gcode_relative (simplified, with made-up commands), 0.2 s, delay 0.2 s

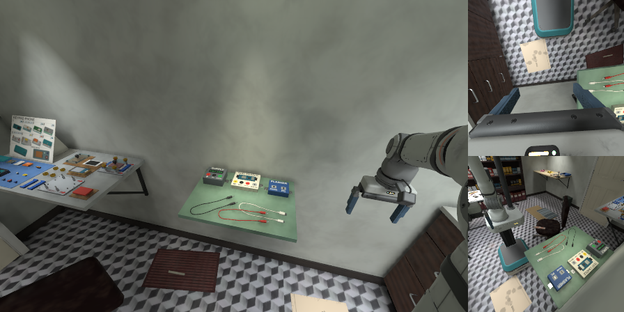R 481 -122 262, 0 0 -100, 0 100 0, 110. Base. Camera 9 174 696, 82 24 -52, 28 -96 0

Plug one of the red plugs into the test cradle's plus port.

M100 (base) 43.9 -0.2 5.3
